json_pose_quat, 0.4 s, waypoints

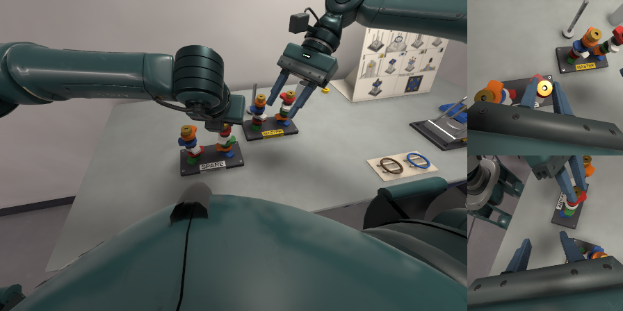R 394 -192 194, -29 50 -82, 87 50 0, 54. L 419 -53 152, 54 -20 -82, -34 -94 0, 27. Base. Head -11 53. Camera 102 -15 427, 58 -12 -80, -20 -98 0
{"right": {"position": [0.394, -0.192, 0.194], "rotation": [0.262, -0.476, -0.825, -0.154], "gripper": 0.054}, "left": {"position": [0.419, -0.053, 0.152], "rotation": [0.055, 0.939, -0.166, 0.296], "gripper": 0.027}, "base": [0.000, 0.000, 0.000], "head": [-0.199, 0.932]}

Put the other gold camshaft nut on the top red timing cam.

{"right": {"rotation": [0.261, -0.476, -0.826, -0.154]}, "left": {"position": [0.419, -0.052, 0.151], "rotation": [0.055, 0.937, -0.166, 0.301], "gripper": 0.047}, "head": [-0.201, 0.929]}
